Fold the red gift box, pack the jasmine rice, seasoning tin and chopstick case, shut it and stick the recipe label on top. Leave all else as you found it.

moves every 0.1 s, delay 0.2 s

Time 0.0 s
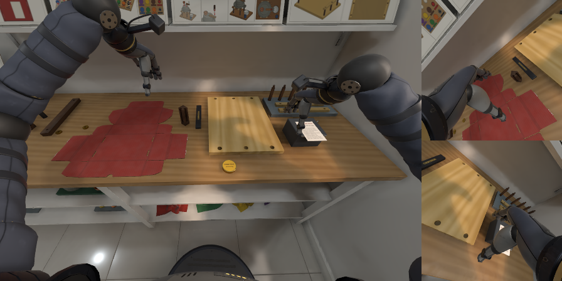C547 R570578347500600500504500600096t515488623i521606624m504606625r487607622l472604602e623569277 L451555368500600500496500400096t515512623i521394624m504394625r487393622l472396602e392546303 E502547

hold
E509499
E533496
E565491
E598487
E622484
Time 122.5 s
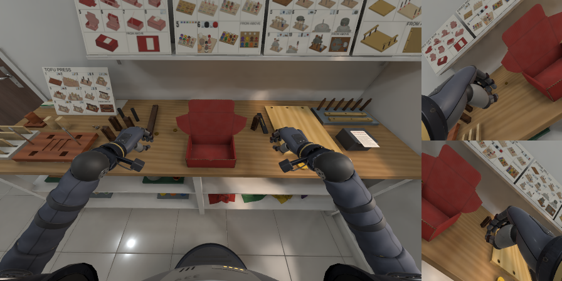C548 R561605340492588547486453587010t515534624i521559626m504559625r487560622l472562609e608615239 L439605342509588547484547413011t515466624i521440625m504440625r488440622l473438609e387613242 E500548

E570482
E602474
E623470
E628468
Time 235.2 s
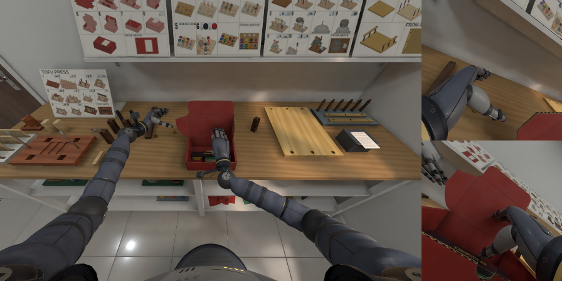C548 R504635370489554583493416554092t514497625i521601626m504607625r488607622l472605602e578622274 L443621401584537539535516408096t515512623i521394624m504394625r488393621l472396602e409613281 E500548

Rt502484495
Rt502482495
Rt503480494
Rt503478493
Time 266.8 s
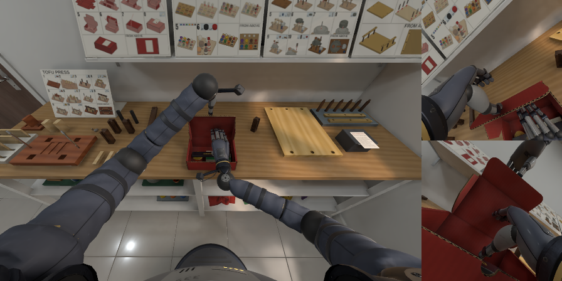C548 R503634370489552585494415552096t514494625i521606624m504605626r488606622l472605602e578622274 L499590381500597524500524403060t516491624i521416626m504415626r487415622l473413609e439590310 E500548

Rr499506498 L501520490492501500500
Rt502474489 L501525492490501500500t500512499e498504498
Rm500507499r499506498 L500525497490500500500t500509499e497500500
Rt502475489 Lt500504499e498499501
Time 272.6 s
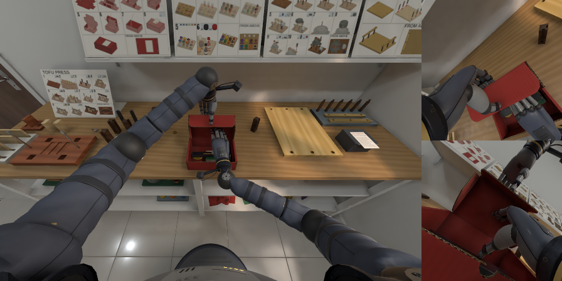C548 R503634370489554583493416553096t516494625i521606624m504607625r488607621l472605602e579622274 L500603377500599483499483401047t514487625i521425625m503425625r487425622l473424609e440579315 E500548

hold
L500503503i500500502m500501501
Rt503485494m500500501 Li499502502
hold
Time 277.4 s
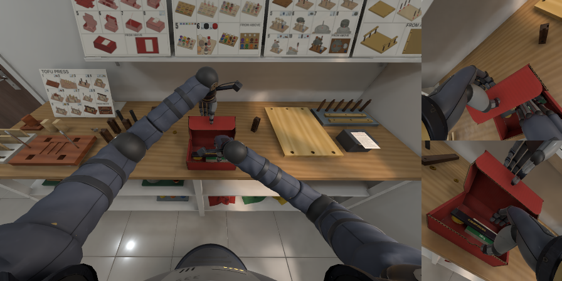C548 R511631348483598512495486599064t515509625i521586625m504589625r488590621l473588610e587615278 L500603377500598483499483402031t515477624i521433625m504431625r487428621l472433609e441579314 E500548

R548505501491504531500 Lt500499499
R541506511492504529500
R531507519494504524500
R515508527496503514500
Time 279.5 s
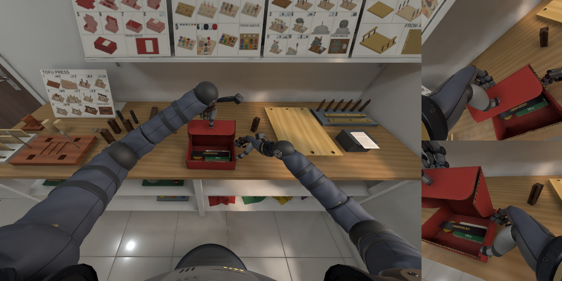C548 R531637358432574503506502600071t515504624i520590625m504589625r488590621l473588610e604612265 L500605370500600505500505400031t516476625i521430625m504430625r487428621l472426609e430588310 E500548

L500516481517500500500t501502500
L500517482517500500500
Rt492504500 L500518483517500499500t500502500
Ri500499501 L500519484516501499500t500502500e487515486
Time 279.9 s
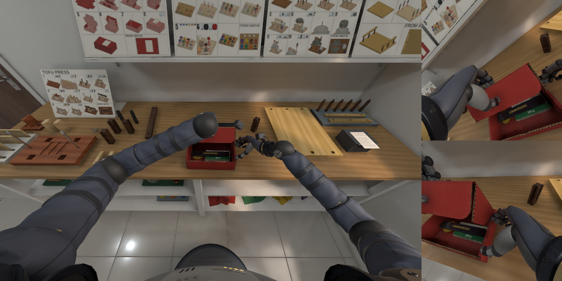C548 R531637358432574502506503600071t515504624i521590625m504589625r488590621l473588610e604612265 L499610361500595530500530405032t516476624i521429625m504429625r487428621l472426609e423597303 E500548

L500518487515501500500t500502500
L500516490513500500500
Rt492504500i500499500 L500513494510500500500
L500510497507500500500
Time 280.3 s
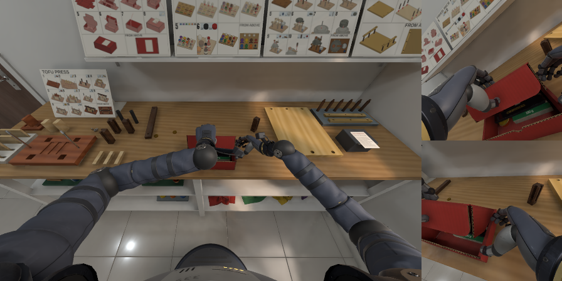C548 R531636358432574503507503600071t515504624i521590626m504589625r488590621l473588609e604612265 L499615355501586551499551414033t515477624i521429625m504429625r487428621l472426609e419603297 E500548

Rt492505500
Rt495503500i500501500 L500504502501500499500
Rt499507500i500498500m500498500
Rt500513500i500495500m500496500
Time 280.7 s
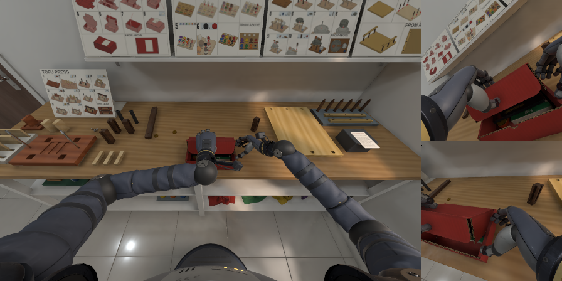C548 R531636358432574502507503600071t515504625i521589626m504589625r488590621l473588609e604612265 L499618353501581558500558419033t515478624i521429625m504429625r487428621l472426609e418605295 E500548

Rt500516499i500493500
Rt499515500 L499505501503500500500
Rt498510500i499495500m500501500 L499508500505500500500
Rt498503500i499498500 L499513498508500500500t501501501
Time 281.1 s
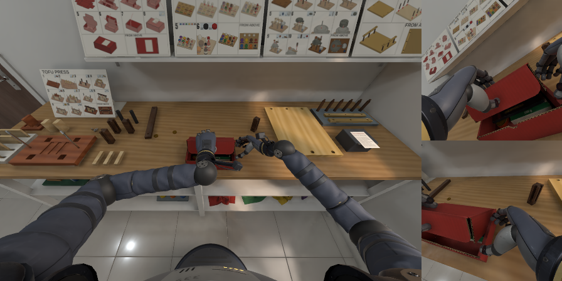C548 R531636358433574502506503600065t517507625i522588625m504586625r488590621l473588609e604611265 L499618353502581559500559419033t515478624i521429625m504429625r487428621l472426609e418605295 E500548

Rt497499500i499500500m500502500 L500515496511500500500
Rt497498500i500501500 L500516495511500500500
Rt497497500 L499516496511500500500e499506492
Ri500502500m500501500 L499516497510500499500t502499500e500505494
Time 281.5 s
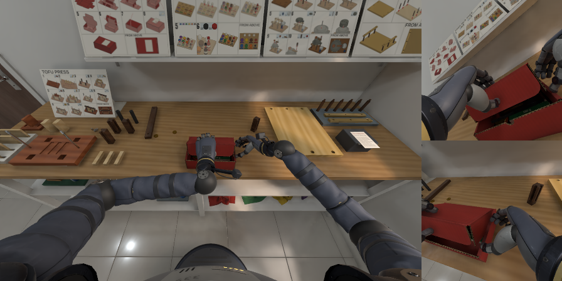C548 R531636358433574502506502600061t518511625i521586625m504587625r488590621l473589609e604611265 L499622351502573569500569427034t514478625i521429625m504429625r487428621l472426609e417609291 E500548

Rt497496500 L499515498508500499500
L500512499506500500500
L500510500504500500500
Rt497496500 L500507501
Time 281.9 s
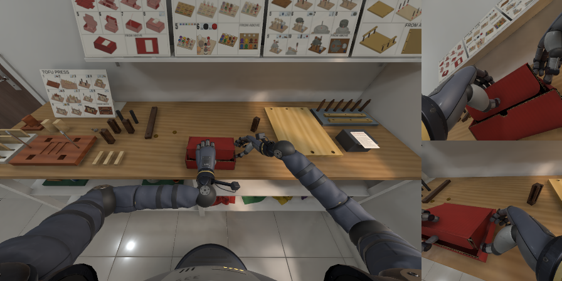C548 R531636358433574503506502600062t519510625i521586625m504588625r488590621l473589609e604612265 L499628349502563578500578437034t515478625i521429625m504429625r487428621l472426609e417611288 E500548

Ri500503500
Lt501499500
Lt501498499
Rt496495500 L500501502498500500500
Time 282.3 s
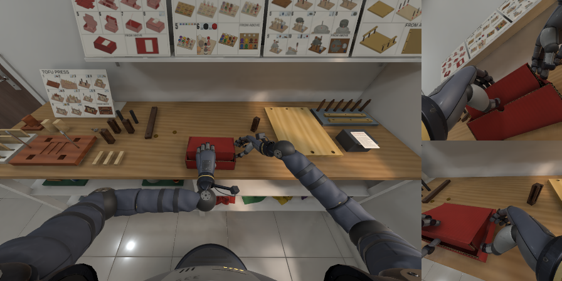C548 R531637358433574503506502600062t519510625i521586625m504588625r488590621l473589609e604612265 L499630348502561579500579439034t515478625i521429625m504429625r487428621l472426609e417612288 E500548

L498502501488501501500m500500501
L497502499478501501500
L496502498473501501500t501497500e497491508
Rt496496500 L497504498472501502500e499490510
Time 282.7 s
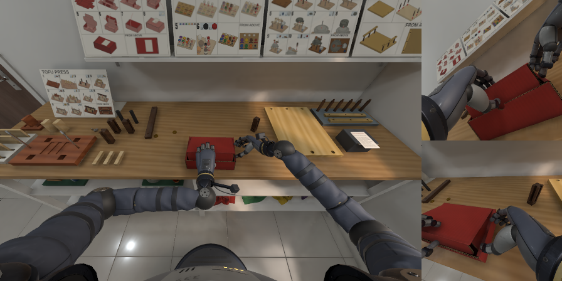C548 R531637358433574503507502600063t519510625i521586625m504588625r488590621l473589609e604612265 L498630347502573568499568427035t516478624i521428625m504428626r487428621l472426609e416611288 E500548

L498507498472500501500t499500500m500502499e503491510
L499508499474500500500
L500509500479500500500t499501500m500503499
L500509500484500500500
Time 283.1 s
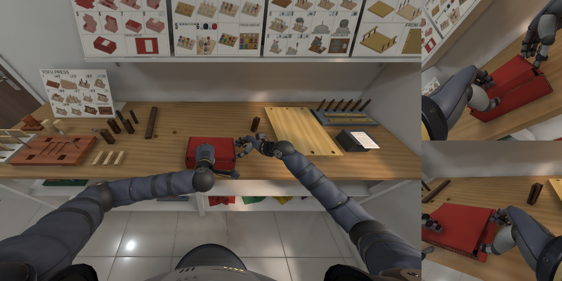C548 R531637358433574503507502600063t519509625i521586625m504588625r488590621l473589609e604612264 L498634344501594534498534406033t515476624i521429625m504428626r487428621l472426609e417607292 E500548

L500509501486500500500m500503499
L499509502488500500500
L499506502493500500500
L499504500m500499500
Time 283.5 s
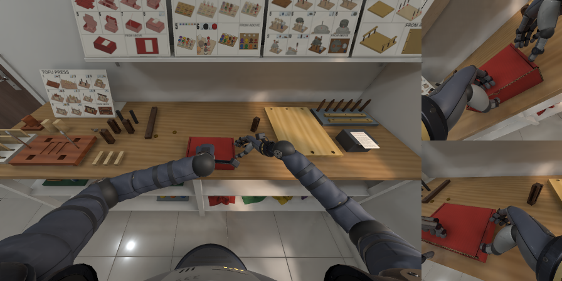C548 R531637358433574503507502600063t519509625i521586625m504588625r488590621l473589609e604612264 L498637344500599513498513401032t515477624i521430625m504431625r487428621l472426609e419607294 E500548

hold
L499505500499500501500
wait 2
R496492498 L499490501
R499476496501500497500 L496475501
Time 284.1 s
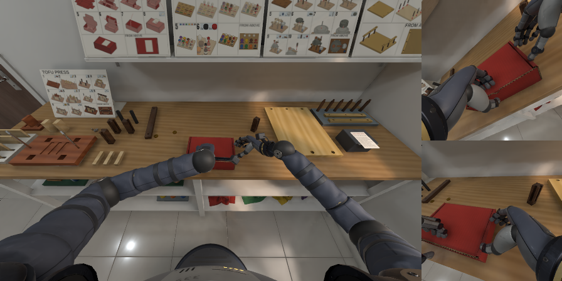C548 R531637358433574503507502600063t519510625i521587625m504588625r488590621l473589609e604612265 L498637344500599511497511401033t515477624i521429625m504430625r487428621l472426609e419606294 E500548

R513462491509499489500t498497500i500501500m500501500 L483467501503502499500e482486505
R528459482516498479500e531476488 L466469498506503499500e463484496
R529466480517499478500 L463477497507502500500e460487490
R515484488509499488500 L479489498504501500500e478494492
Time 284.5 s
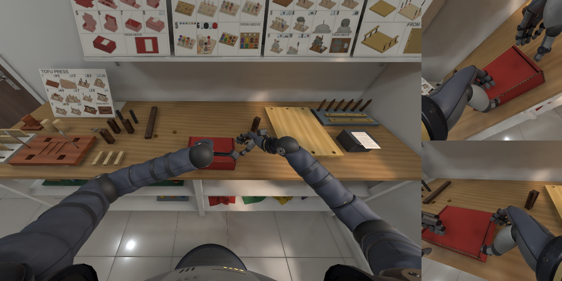C548 R536626355442581508505494600069t515505625i521589625m504589625r488590621l473589609e611605262 L493627343501599513496513401033t515477624i521430625m504430625r487428621l472426609e412601294 E500548

R504498497
hold
hold
L500500499
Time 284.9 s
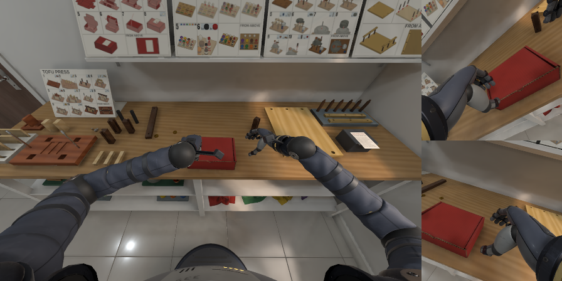C548 R542619351455587518503481598070t515505625i521589625m504589625r488590621l473589609e616602260 L485623343501598518494518402033t515477624i521430625m504430625r487428621l472426609e407600293 E500548

hold
R503496496502500497500 L494497499501500500500
R516485489509499488500 L478492498504502499500
R530475480517499479500 L461486495507503499500
